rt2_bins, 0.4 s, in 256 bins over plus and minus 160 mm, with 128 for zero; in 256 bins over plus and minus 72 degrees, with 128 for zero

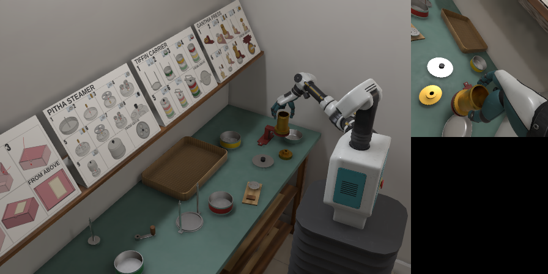R 452 -628 179, 0 0 -100, 89 45 0, 67, tips 15 6 124, 23 88 126, 7 88 125, -10 40 66, -22 39 60. Base. Camera -123 1372 1457, 38 -73 -57, -89 -46 0

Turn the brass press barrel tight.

0 128 127 128 129 128 143 77 128 128 128 128 128 128 128 128 128 128 128 128 128 128 128 128 128 128
